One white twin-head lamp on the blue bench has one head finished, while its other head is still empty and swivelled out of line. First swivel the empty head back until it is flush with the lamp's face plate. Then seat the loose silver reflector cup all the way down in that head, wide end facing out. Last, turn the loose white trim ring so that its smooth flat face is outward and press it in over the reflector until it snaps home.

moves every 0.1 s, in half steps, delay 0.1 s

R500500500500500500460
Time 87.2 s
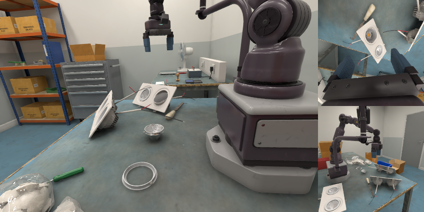C519 R499499425501600503409502458094e538424365

R500504500501512501460
R497512500504532501460
R494518500507550501460
R494522500509562502460
R494524500509568505500
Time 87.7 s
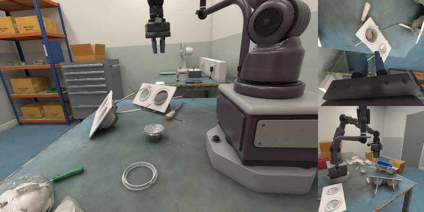C519 R498502425501600506401502483010e537424364

R497524500510570507500
R497524500510570507500
R494524500510568510500
R493524499509568511500
R494524500508568512500
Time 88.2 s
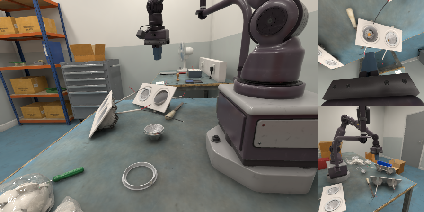C519 R497509425501599515414493550000e532424362

R494524500508568515500
R494526500508568515500
R494524500506568517500
R494524500506568517500
R493524499505568518500
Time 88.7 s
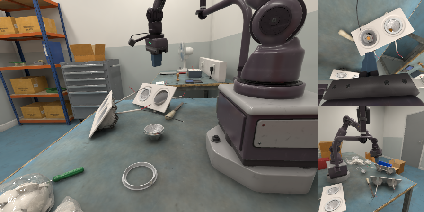C519 R496515425499598521456480588000e529425361

R493526499504568520500
R494524500504568522500
R494524500504566522500
R494524497501566523500
R493524499501566523500
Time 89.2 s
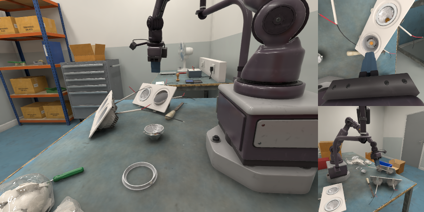C519 R494522425495596527519475595000e524427360

R494524500500566524500
R493524499500564527500
R493524499500564527500
R493524499497564527500
R494524500494564527500
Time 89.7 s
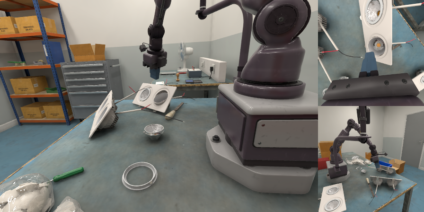C519 R492528424490595531574486566000e518430359

R493524499494564527500
R494524497494562530500
R494524497493562531500
R494524500491562530500
R493524499488562530500
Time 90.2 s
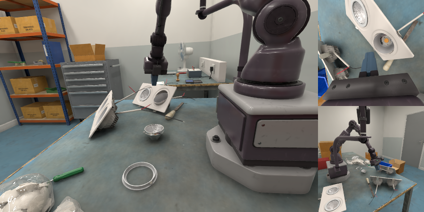C519 R491535424483593533598513513000e516433361

R493524499488562530500
R494524497486560530500e504508520
R494522497486560530500e511508526
R493522499486560530500e524506536
R493520499486552527500e530504541
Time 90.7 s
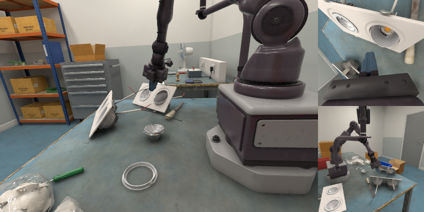C519 R489542424476591534578539451000e518435369

R496516499487540523500e536504541
R496510499491528516500e535504535
R497506500495518509500
R497502500497508506500
hold
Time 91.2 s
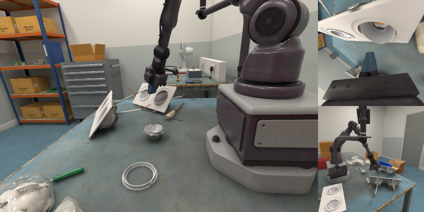C519 R488544424472590533559543432000e524436376

R501500501500502500500
hold
hold
R500500500
hold
R503514500500498500500
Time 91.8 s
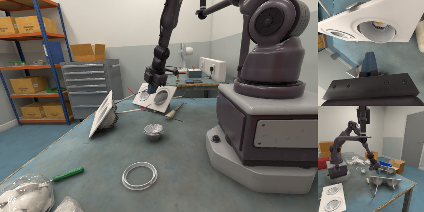C519 R488544424472590534558544431000e525436377

R506534503
R506544505
R503540506e527536547
R503534503e510528528
R504524501e499520516
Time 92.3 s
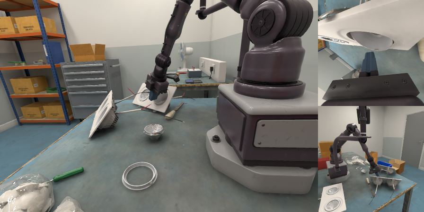C519 R489554425472590533558544431000e534444390

R501518499e498512509
R501514501e499510507
R500514500e497510506
R501516501e498512509
R503518503e499514510
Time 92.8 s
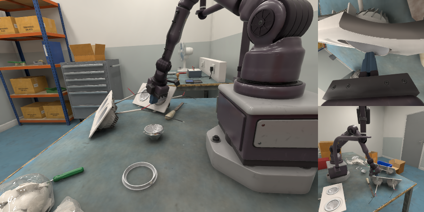C519 R489557424471590533558544432000e533447391

R504520504e499516510
R509522505e498518511
R507524504e498518511
R506518503e498514509
R503512503e499508504
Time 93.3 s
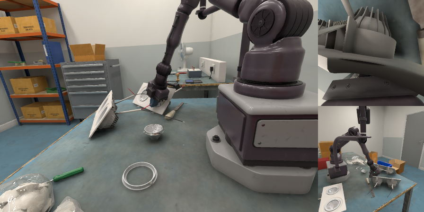C519 R489561424471590533558544432000e533450393

Re499506504
hold
hold
R501488496503488497507e492486488
R500468489504478493500e486466468
R498450482504470493500e485452454
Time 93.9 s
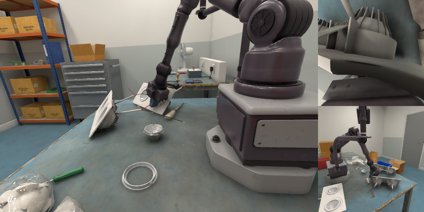C519 R489559424471590533563544435004e531447390

R494438480505466491500e489446447
R493434478507464490500
R493436475505464491500
R496444469505464491500
R497452465507464490500
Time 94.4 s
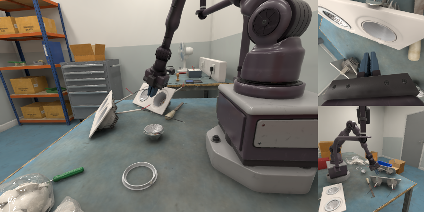C519 R488544419469591528581541458004e530435379

R498460458507464490500
R499468450505464491500
R502476445505464491500
R502482439505464491500
R503488435507464490500
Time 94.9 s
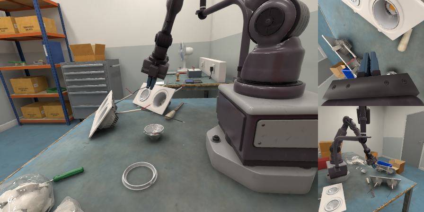C519 R487534407468592523593535489004e532426366

R504494430507464490500
R506494429505464491500
R504494428505464491500
R506494429504464490500
R506494429504464490500
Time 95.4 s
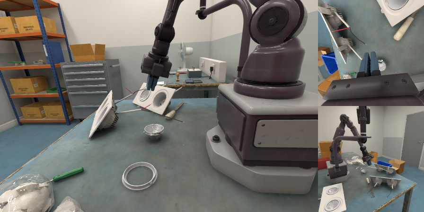C519 R488532388469593518594527523004e534422356

R504494430505464491500
R504494430507464490500
R506496432507464490500
R504502433505464491500
R503512443505466491500
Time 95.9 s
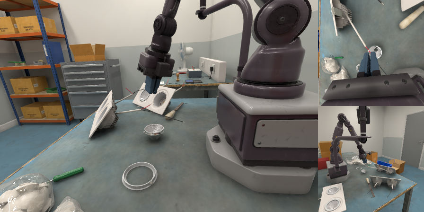C519 R490530370472595513583516554004e535418345

R501522455505466491500
R499534466505464491500
R496546475505464491500
R495558485507464490500
R495564490505464491500
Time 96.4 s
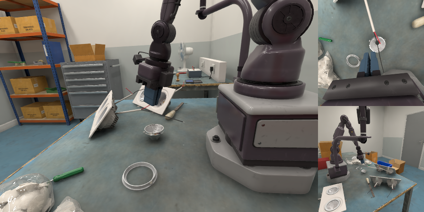C519 R490539358477597510559506580004e524423343

R494556495504470493500
R496542496503478494500
R499526499503486497500
R499514499501492499500
hold
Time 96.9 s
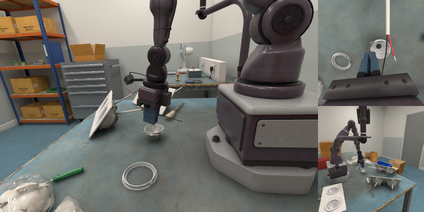C519 R489550357480598508541500591004e513430347

R500502500
hold
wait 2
R505508513497500489500
R509518525492500479500
R511530532488500475500
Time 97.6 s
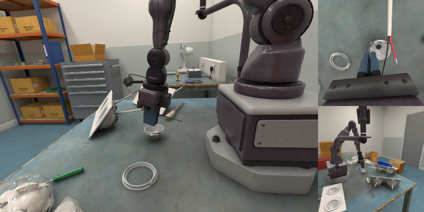C519 R489552358483598507540500592004e512431348

R511538529488500475500
R508536518494500483500
R503526506
R500514500
hold
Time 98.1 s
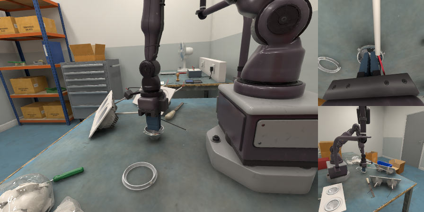C519 R491561363500600500540500592004e506439357

hold
hold
R500500500500500500521
hold
hold
hold
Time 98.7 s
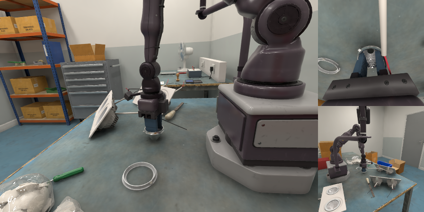C519 R491561363500600500540500592024e506439357

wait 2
R494474483
R487446469500498497500
R491420475501488490500e548446457
R498408490502478480500e558446464
R503402503505472474500e558454469
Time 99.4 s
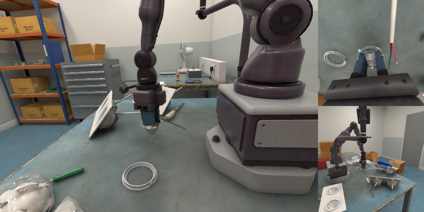C519 R490548359505600501534498594024e515428348

R503406511505470472500
R504418525503470473500
R500434541503472473500
R494456560503472473500
R490474575503470473500
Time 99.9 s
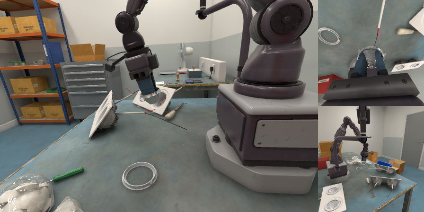C519 R490528364525597507510490599024e524423345

R489490591503470473500
R486500601506470473500
R484504605506470473500
R484504605505472474500
R486506604505472474500
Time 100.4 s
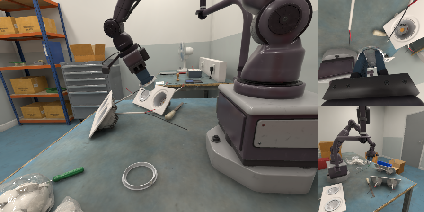C519 R486525390546586522477488597023e512433355

R488512601505470474500
R494526589505470474500
R499544578505470474500
R510566563505470474500
R516578550503470476500
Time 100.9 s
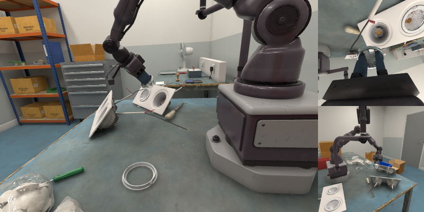C519 R485530412557574536453493588023e503445362

R519570539504478481500
R518554528502486489500
R515534516501492496500
R510518510
R504508504
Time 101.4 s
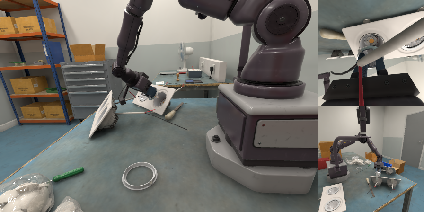C519 R489545422560564547438499579023e497457366

hold
R500500500
hold
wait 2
R510512512499500501500
R521524522497500500500
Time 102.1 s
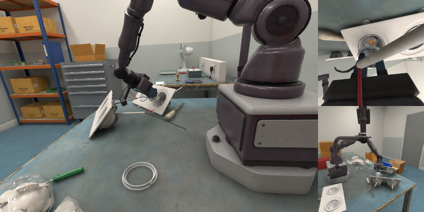C519 R490546422559565548438499578023e497458366

R526530524
R523528519
R520522516
R518518513
R512514511
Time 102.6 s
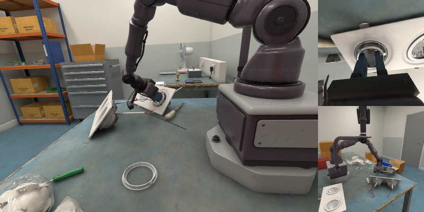C519 R496553428560565547438500579023e497462370

R509510508
R506506505
R506506503
hold
hold
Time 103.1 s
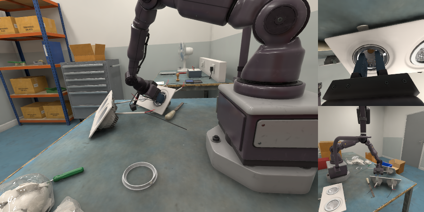C519 R498555429559565547438500578023e497463372

hold
R501502501500500500490
R501502501500500500490
R500500500500500500493
hold
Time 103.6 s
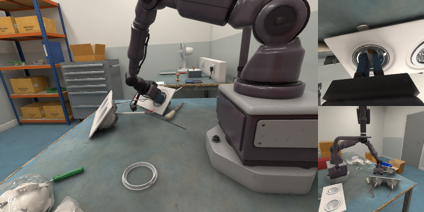C519 R498556430559565547438500578013e497464372

hold
hold
R499498499
R491488492
R481476485
R474464478
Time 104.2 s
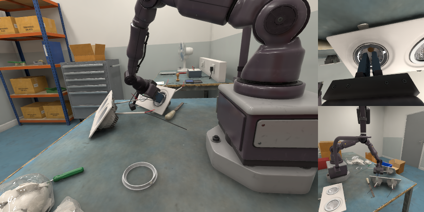C519 R496553428559565547438500578009e497462370

R469454477
R474456478
R480462484
R487476491
hold
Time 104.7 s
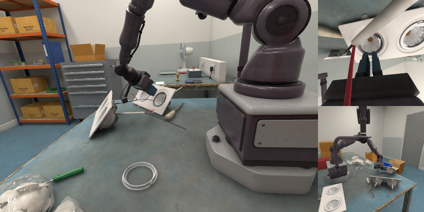C519 R490543423559565547438500578009e498455366

hold
R500500500
R500500500499500501540
R500482489496502507540
R497456470494506516540
R494444448488508525540
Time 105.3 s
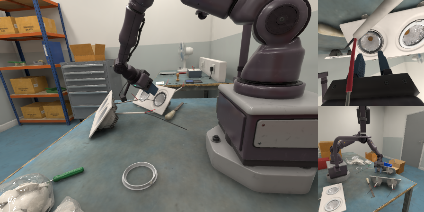C519 R490540421557568545439499579057e501450365

R491446427486510530526
R488466407484512532500
R484488393484512532500
R486502386484510532500
R484506385486510533500
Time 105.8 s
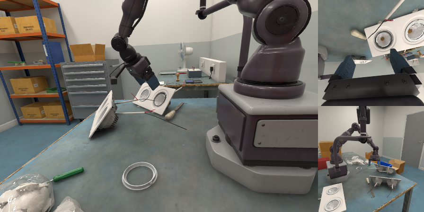C519 R487531399539587531447493585090e513433356

R483506386486512533500
R483504386483512533500
R483504386483512533500
R483504386484510532500
R481504385484510532500
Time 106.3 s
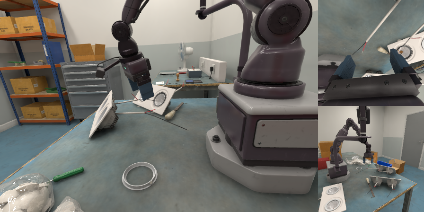C519 R482532369513598516459490591090e521425347

R481504385484510532500
R484506387483510533500
R484510390483512533500
R489524400483512533500
R495544411483510533500
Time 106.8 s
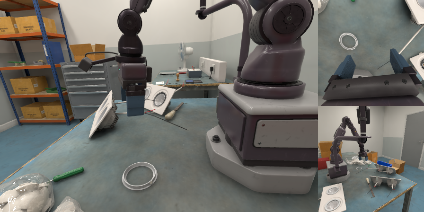C519 R478534342487599504469492595090e525422340

R504566425483510533500
R510584439483510533500
R513580460487510529500e418568430
R510564474492508523500e431566445
R508542483494504516500e453550468
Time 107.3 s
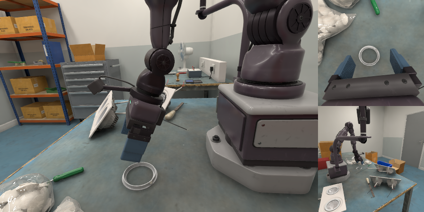C519 R479552323456590493481499598090e506436322

R505526488495502509500e473532486
R503512494e487516493
Re496506499
hold
hold
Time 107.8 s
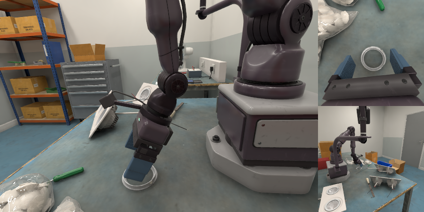C519 R480557321451587491483500598090e502440320

hold
R497512500
R494524500
R494532500
R496532502
R497526500
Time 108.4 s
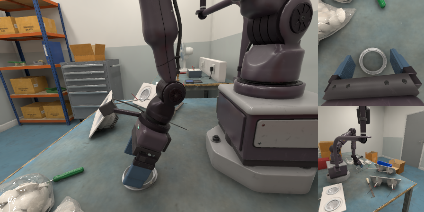C519 R479562321451587491483500598090e499444319

R500516500
R500508500
hold
hold
hold
R500500500501500501497
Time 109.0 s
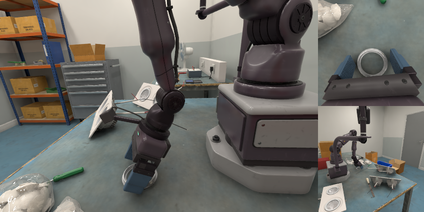C519 R479565321451587491483500598090e496449319

hold
R501500499500500500497
hold
R500500500500500500497
hold
